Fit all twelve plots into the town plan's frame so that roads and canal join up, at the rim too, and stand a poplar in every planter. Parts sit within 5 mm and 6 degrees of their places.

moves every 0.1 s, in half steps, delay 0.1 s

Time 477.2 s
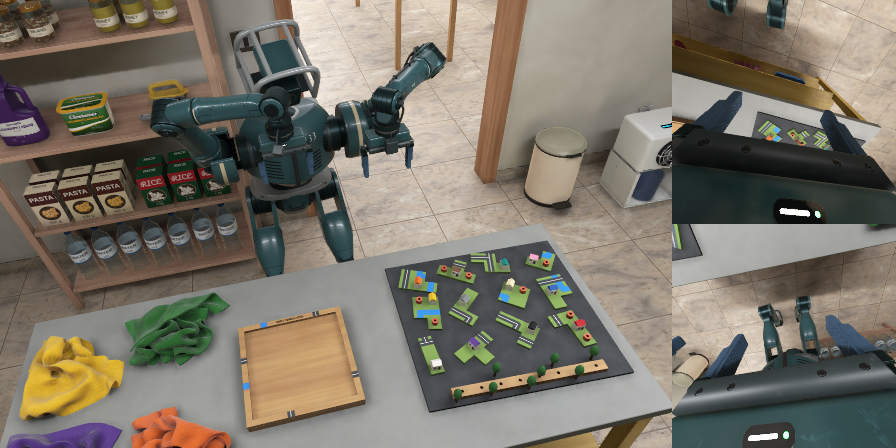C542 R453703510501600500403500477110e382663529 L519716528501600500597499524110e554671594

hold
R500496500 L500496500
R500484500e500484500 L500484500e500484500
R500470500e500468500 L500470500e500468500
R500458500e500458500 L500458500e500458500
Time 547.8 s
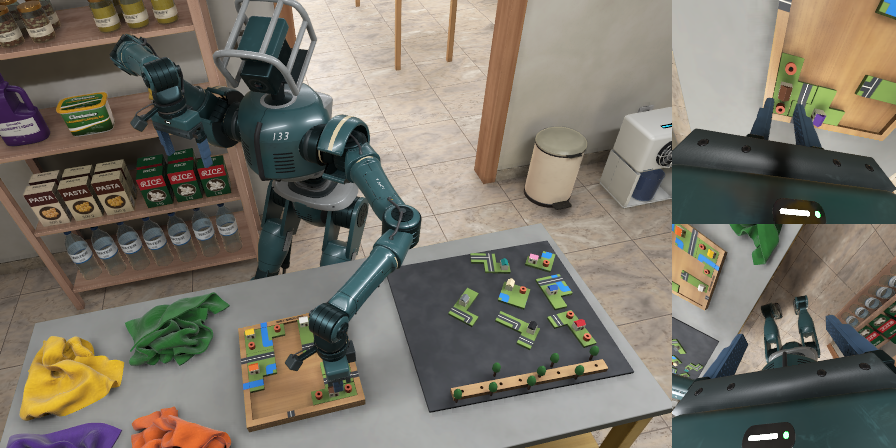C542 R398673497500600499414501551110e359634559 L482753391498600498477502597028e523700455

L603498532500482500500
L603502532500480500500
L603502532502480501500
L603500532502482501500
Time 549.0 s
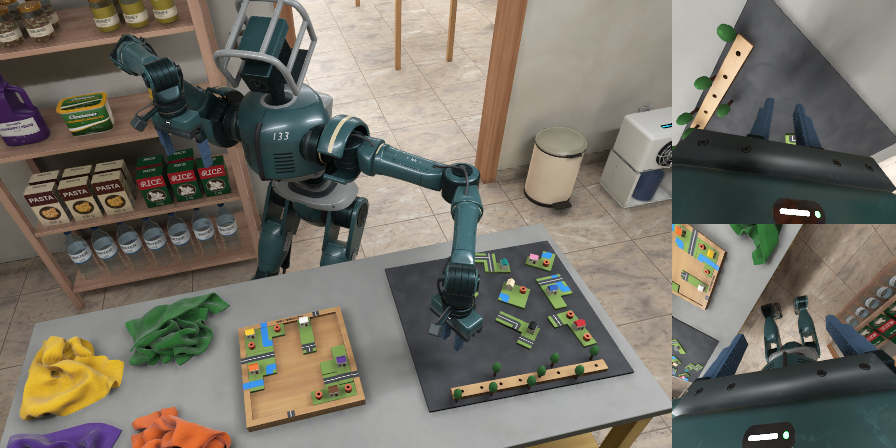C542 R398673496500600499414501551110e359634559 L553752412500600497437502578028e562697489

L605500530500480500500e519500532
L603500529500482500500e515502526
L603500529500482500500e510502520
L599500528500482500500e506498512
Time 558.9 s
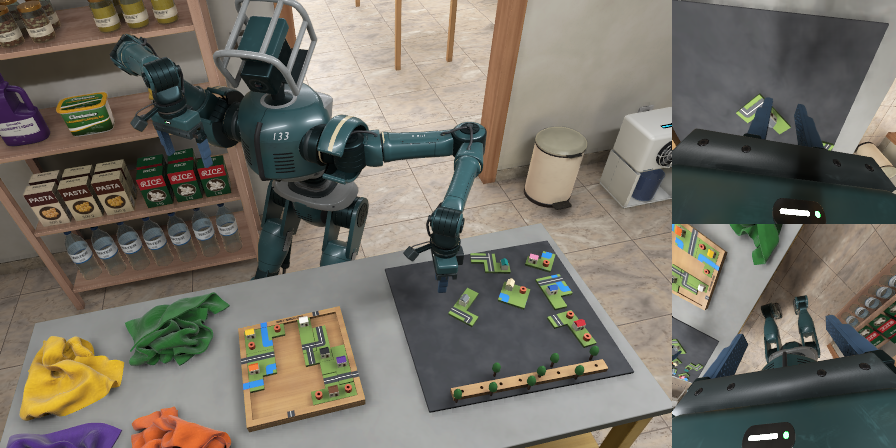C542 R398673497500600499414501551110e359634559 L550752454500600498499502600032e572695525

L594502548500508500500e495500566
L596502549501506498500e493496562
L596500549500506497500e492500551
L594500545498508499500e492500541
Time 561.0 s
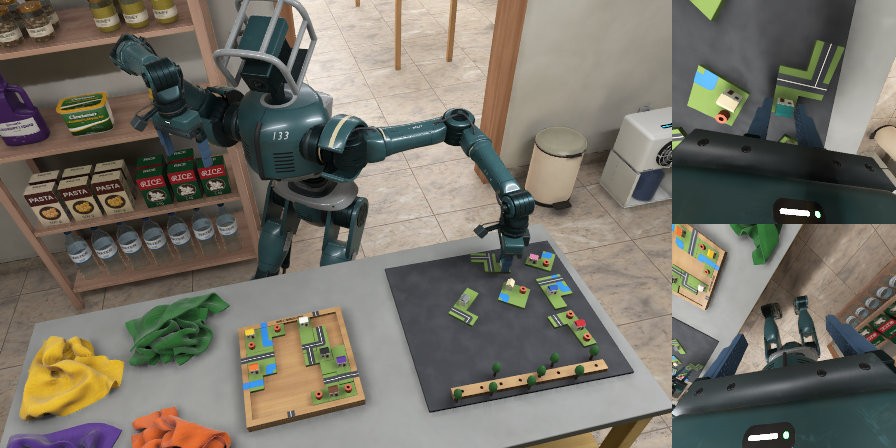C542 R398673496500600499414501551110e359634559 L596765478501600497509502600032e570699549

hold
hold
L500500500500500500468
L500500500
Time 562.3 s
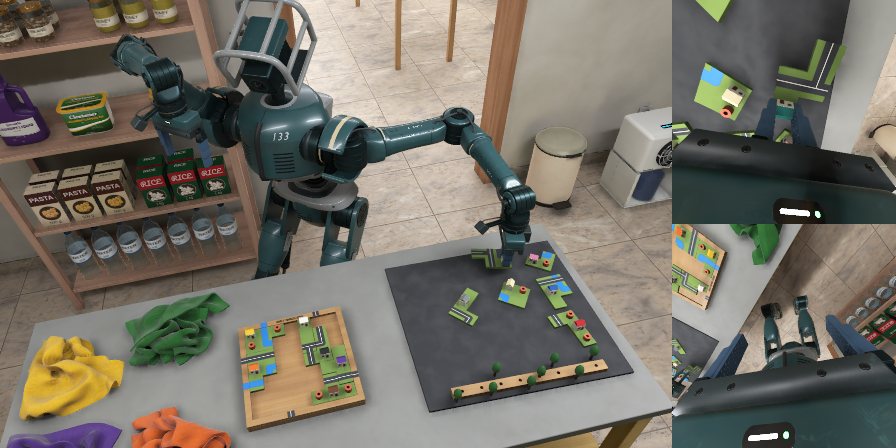C542 R398673497500600499414500551110e359635559 L596759478501600497509502600021e569697549

L441450459500512500500e504486481
L424472448500518500500e508492466
L413490443502522501500e509500457
L411498439500526500500e510500450
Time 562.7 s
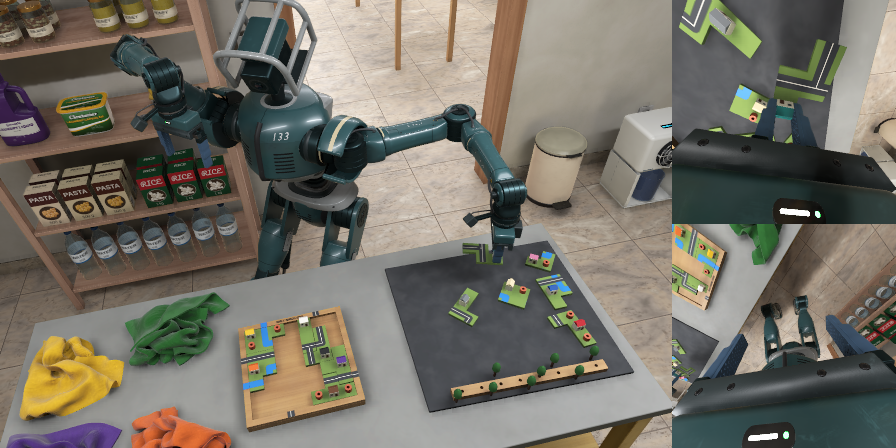C542 R398673496500600499414500551110e359634559 L582749469501600497520502598021e571694543

L411500439500526500500e509500442
L411500439500526500500e507502438
L410500440500526500500e504506428
L411500442500526500500
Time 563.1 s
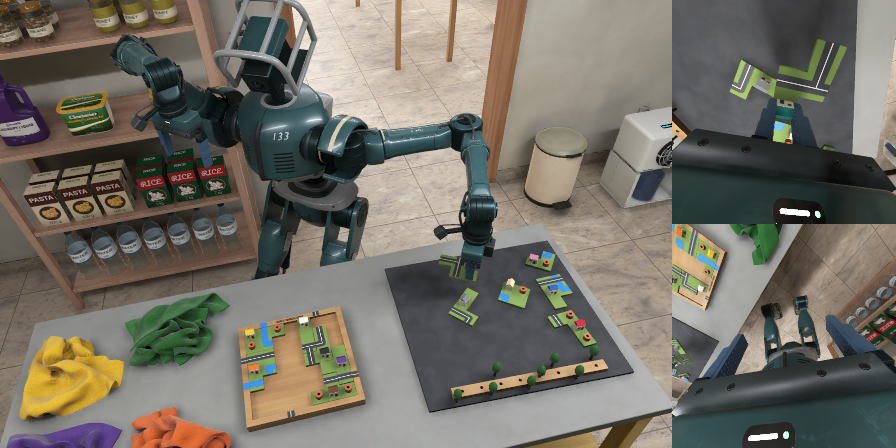C542 R398673497500600499414500551110e359635559 L562749455501600498539502592021e572695528

L413500440499526502500
L411500439499526502500
L411498439500526500500
L411500439500526500500
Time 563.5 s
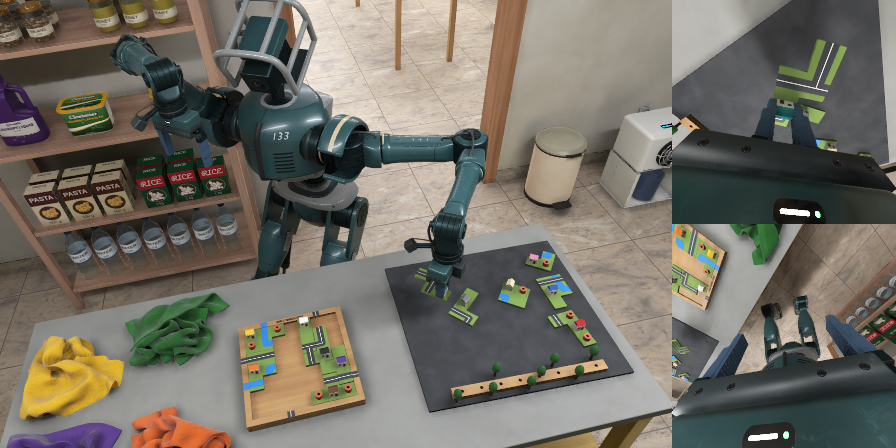C542 R398673496500600499414500551110e359634559 L542749441500600497557502582021e570695509

L411500439500526500500
L411500439500524500500
L411498439499526502500
L411498439499526502500
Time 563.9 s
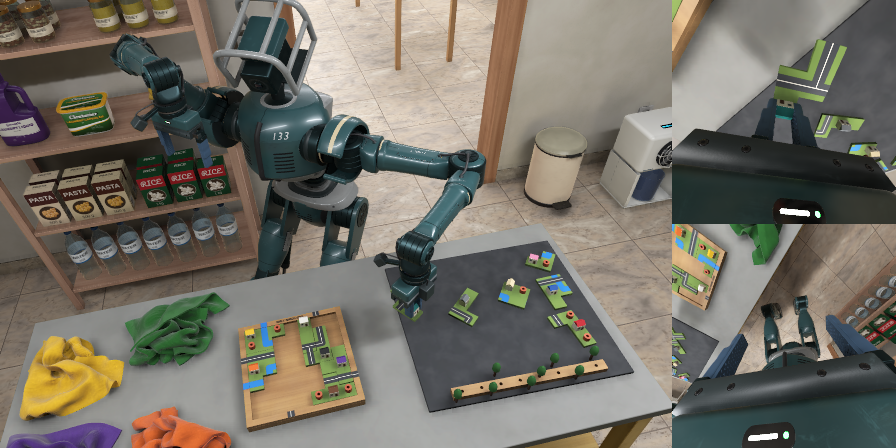C542 R398673496500600499414500551110e359634559 L522749428500600498571502570021e562697489

L411500439500526500500
L410500440500526500500
L408498439500526500500e432506424
L409498438497526500500e424498428
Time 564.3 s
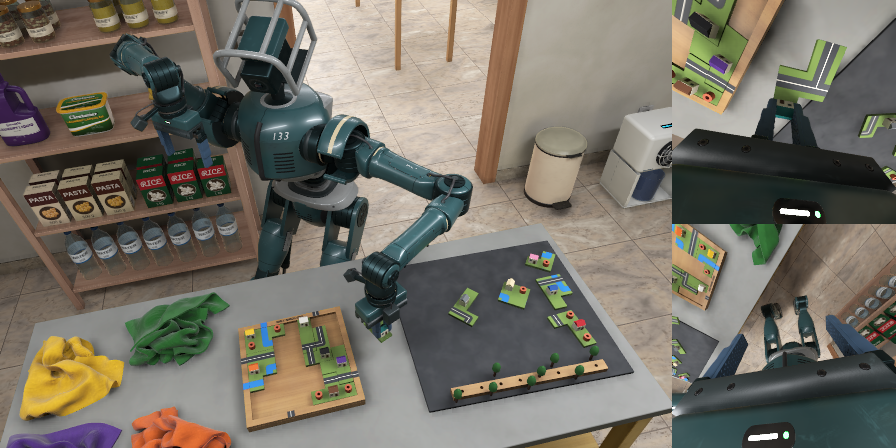C542 R398673496500600499414500551110e359634559 L505749416499600499583502556021e552699475

L409498438497526500500e418502436
L411500439500526500500e411504442
L409500438500526500500
L411498439499524502500
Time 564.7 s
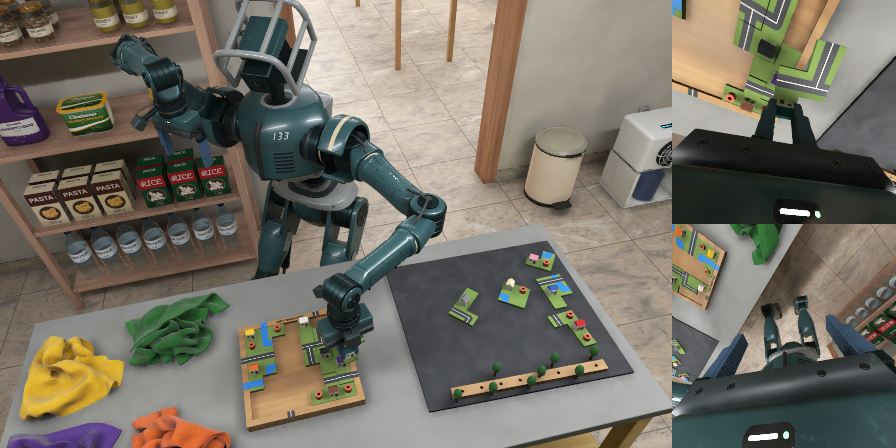C542 R398673497500600499414500551110e359634559 L485749403498600499592502539021e533700460

L417498444499522502500
L428504449497516500500
L438514456497512500500
L460528470
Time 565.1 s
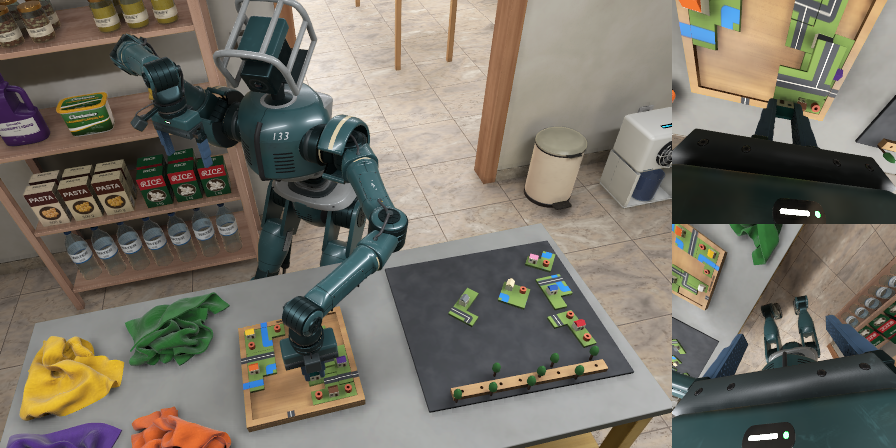C542 R398673496500600499414500551110e359634559 L467749391498600500597502524021e511700452

L479540484
L493538492
L498530499
L500516500
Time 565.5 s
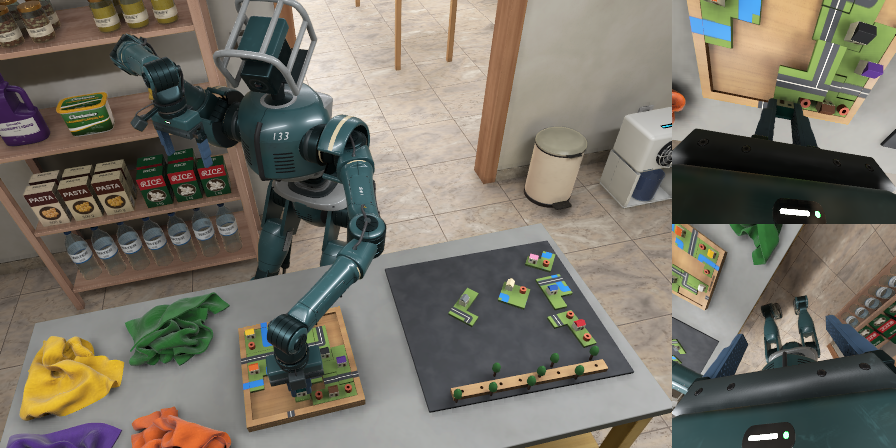C542 R398673496500600499414500551110e359634559 L460757386498600499598502521021e501702450

hold
hold
hold
L502508501
L502514501
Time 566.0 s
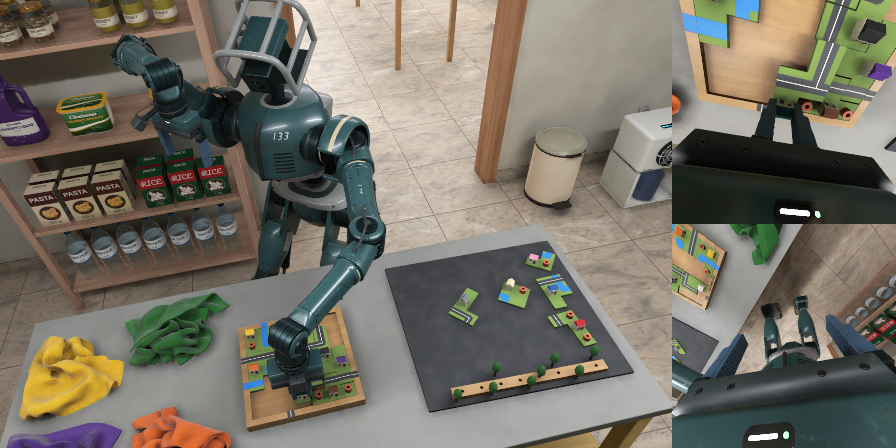C542 R398673496500600499414500551110e359634559 L460759386498600499598502521021e501703451

L502516501
L500512500
L500510500
L500510500
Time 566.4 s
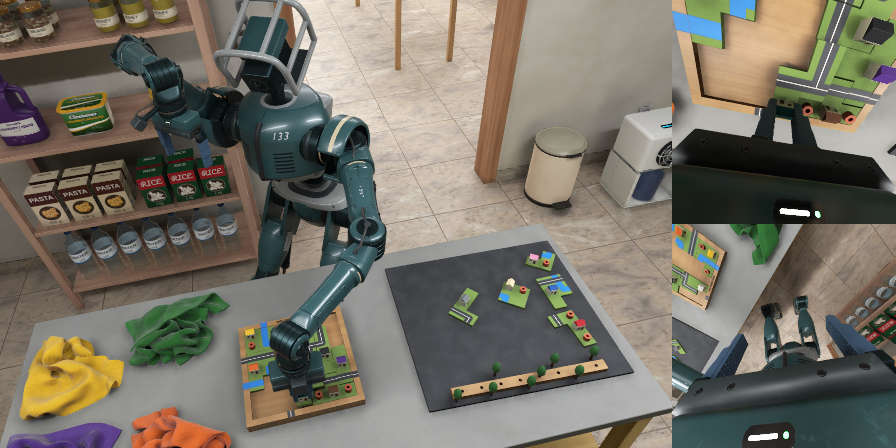C542 R398673496500600499414500551110e359634559 L461762386498600499598502521021e502705451

L502510501
L502508501
L501506498
L501506498
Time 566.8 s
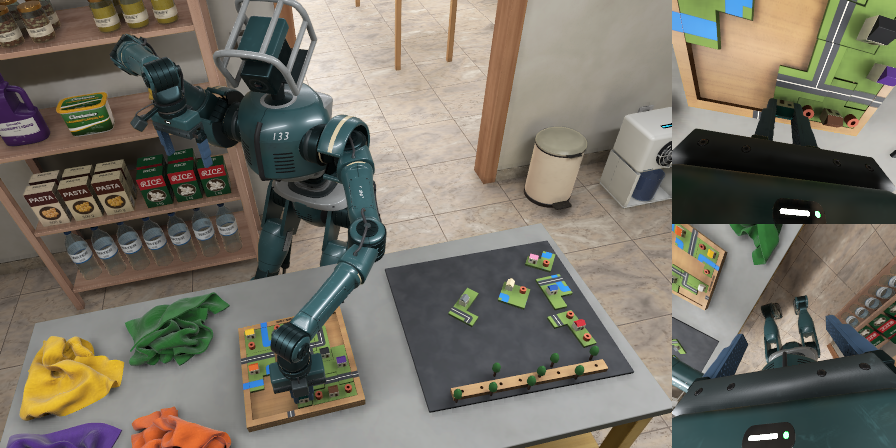C542 R398673496500600499414500551110e359634559 L461764386498600499598502521021e501706451

hold
hold
hold
L500500500500500500510
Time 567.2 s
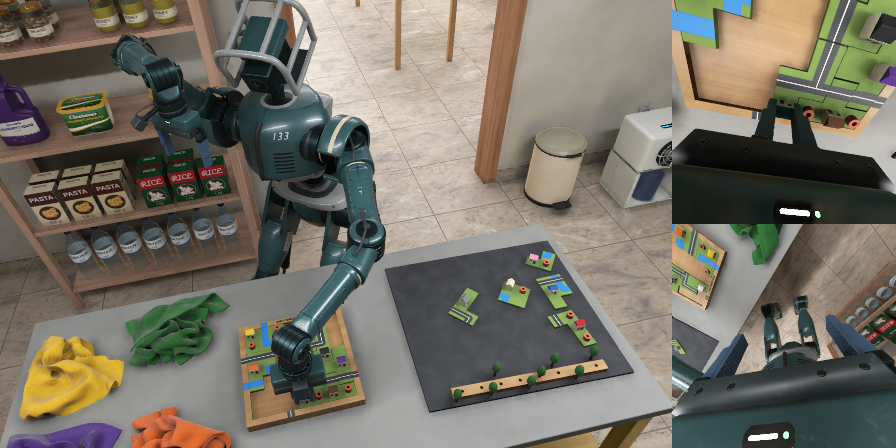C542 R398673497500600499414500551110e359634559 L461765386498600499598502521021e501706451

L500500500500500500507
hold
hold
L500492500
